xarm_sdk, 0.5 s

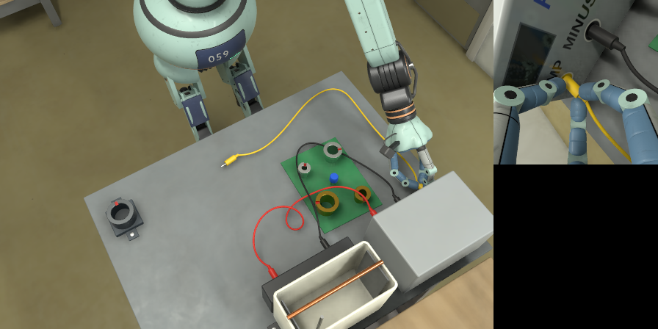R 641 177 54, 72 -5 -69, -69 4 -72, 13, tips 0 -21 147, 10 7 144, -7 8 143. Base. Camera 901 -347 1028, -44 20 -87, 49 87 -5
arm.set_servo_cartesian([641.4, 176.8, 54.1, -133.9, -0.2, -93.5])
arm.set_gripper_position(77)
arm.move_thumb(0.0, -20.6, 146.7)
arm.move_index(9.9, 6.7, 143.6)
arm.move_middle(-7.3, 7.8, 143.2)
base.move(0.0, 0.0, 0.0)

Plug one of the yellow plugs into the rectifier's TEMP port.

arm.set_servo_cartesian([637.5, 175.8, 51.4, -133.4, -0.2, -93.5])
arm.set_gripper_position(0)
arm.move_thumb(0.0, -20.8, 146.7)
arm.move_index(0.9, 1.0, 138.9)
arm.move_middle(0.6, 0.2, 138.4)
base.move(0.3, 0.0, 0.0)
